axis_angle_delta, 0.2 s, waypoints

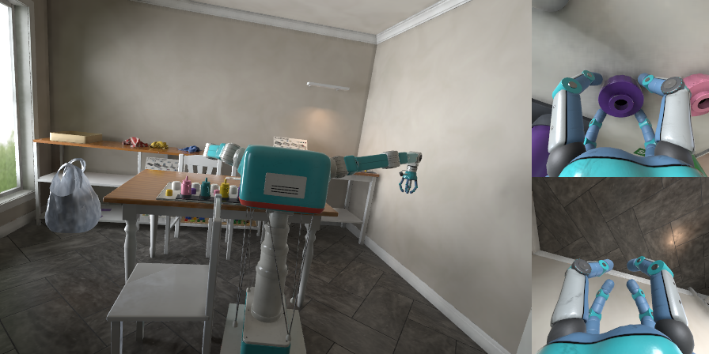R 306 -802 193, -1 1 -100, 95 -32 -1, 31, tips 0 -22 123, 22 0 123, 0 22 123, -22 0 123. L 434 162 23, 0 0 -100, 99 -13 0, 67, tips 0 40 123, 40 0 123, 0 -40 123, -40 0 123. Base. Camera -1401 133 509, 98 -3 -19, -1 -99 12

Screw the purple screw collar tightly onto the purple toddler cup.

right middle: 0.0 -0.1 0.0; ring: 0.1 0.0 0.0
left position: 0.0 0.0 0.0; gripper: 5.8; thumb: 0.0 -0.5 0.0; index: -0.5 0.0 0.0; middle: 0.0 0.5 0.0; ring: 0.5 0.0 0.0
base: 0.0 0.0 0.0
